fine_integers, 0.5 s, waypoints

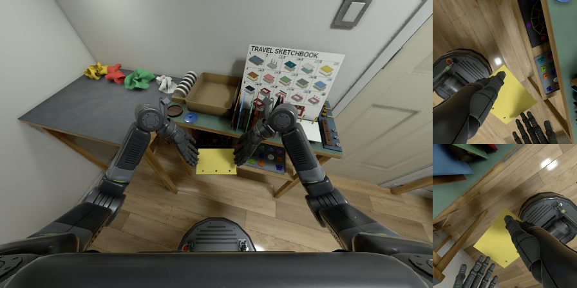R 406 -33 910, 1 96 -28, 0 -28 -96, 29, tips 55 104 74, 27 141 101, 5 154 100, -17 145 97, -40 122 85. L 406 34 909, -1 -96 -29, 0 -29 96, 29, tips 56 -104 74, 26 -141 100, 5 -154 101, -18 -145 97, -40 -123 85. Base. Head 0 52. Camera 94 0 1354, 58 0 -82, 0 -100 0
40648,-3334,90962,-18592,57,-89,2881,5528,10369,7447,2656,14054,10069,469,15447,10034,-1750,14504,9734,-3984,12240,8534,40617,3373,90892,18624,-46,-52,2865,5561,-10380,7444,2618,-14111,10006,494,-15380,10144,-1777,-14479,9704,-3994,-12250,8470,0,0,0,-15,8994

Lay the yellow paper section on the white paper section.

41598,-2865,98292,-18355,-39,-152,1297,5535,10365,7449,2626,14348,9686,454,13617,11727,-1817,14498,9730,-3979,12237,8538,41573,2796,98243,18210,-119,35,1429,5560,-10386,7436,2672,-14405,9577,488,-13710,11679,-1761,-14512,9773,-3992,-12252,8466,-5,-1,0,40,8998
